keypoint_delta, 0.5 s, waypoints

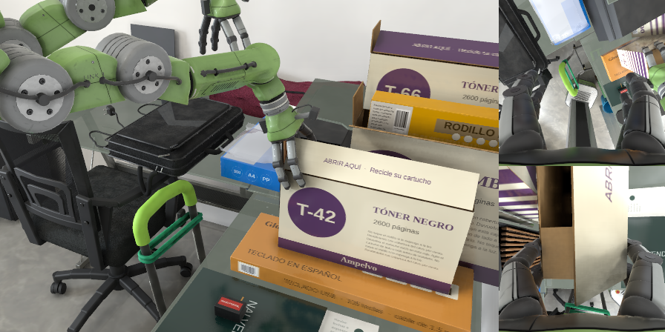R 121 563 909, 40 91 -10, -39 7 -92, 107, tips 18 -63 148, 18 60 147, -18 61 147, -18 -61 147. L -58 370 1126, 8 100 -1, 62 -6 -78, 126, tips 18 74 147, 18 -74 147, -18 -74 147, -18 74 147. Camera 1562, 0 52 85, 100 0 0

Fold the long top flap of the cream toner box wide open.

R479499482490502492506501518t500514502i500475502m500474502r500523502 L500500500501501500501500500
